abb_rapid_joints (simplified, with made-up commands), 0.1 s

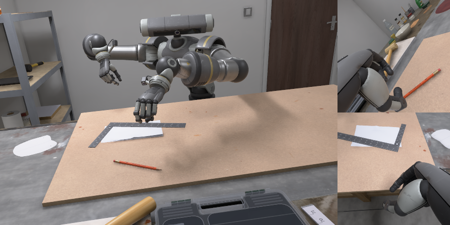R joints 131 52 -77 113 -76 72 -124, 614 -80 127, -43 38 -82, 89 34 -31, 9, tips 12 24 104, 13 55 105, 5 36 62, -8 34 55, -18 33 50. L joints 125 48 -77 73 49 -57 44, 900 337 119, 34 7 -94, -92 -19 -35, 16, tips 14 -19 90, 14 -59 92, 5 -37 62, -8 -34 55, -18 -33 50. Torso joints 114. Camera 1432 867 444, -72 -59 -37, -61 79 -7
T_ROB_R: MoveAbsJ [130.9,52.0,-77.2,112.9,-75.7,72.1,-123.5], v10, fine, tool0;
T_ROB_R: g_MoveTo 9.2;
T_ROB_R: Set_thumb [12.4,23.7,104.3];
T_ROB_R: Set_index [12.7,54.5,105.0];
T_ROB_R: Set_middle [5.2,36.5,62.4];
T_ROB_R: Set_ring [-8.1,33.9,55.4];
T_ROB_R: Set_little [-17.8,32.9,50.2];
T_ROB_L: MoveAbsJ [124.6,47.5,-77.1,73.3,49.2,-57.0,44.2], v10, fine, tool0;
T_ROB_L: g_MoveTo 15.9;
T_ROB_L: Set_thumb [14.4,-19.3,90.2];
T_ROB_L: Set_index [14.0,-58.8,91.6];
T_ROB_L: Set_middle [5.5,-36.9,62.2];
T_ROB_L: Set_ring [-8.1,-33.6,55.5];
T_ROB_L: Set_little [-18.2,-33.3,49.7];
Set_torso [113.7];

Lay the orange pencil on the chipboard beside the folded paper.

T_ROB_R: g_MoveTo 9.3;
T_ROB_R: Set_thumb [12.5,23.7,103.8];
T_ROB_R: Set_index [12.5,54.4,105.4];
T_ROB_R: Set_middle [5.2,36.4,62.4];
T_ROB_R: Set_ring [-8.1,34.0,55.5];
T_ROB_R: Set_little [-17.5,33.0,49.7];
T_ROB_L: MoveAbsJ [125.0,48.1,-76.7,74.6,49.6,-58.2,44.2], v100, fine, tool0;
T_ROB_L: g_MoveTo 16.5;
T_ROB_L: Set_thumb [14.3,-19.0,90.2];
T_ROB_L: Set_index [13.8,-59.3,91.7];
T_ROB_L: Set_middle [5.5,-36.9,62.3];
T_ROB_L: Set_ring [-8.1,-33.6,55.6];
T_ROB_L: Set_little [-18.1,-33.3,49.8];
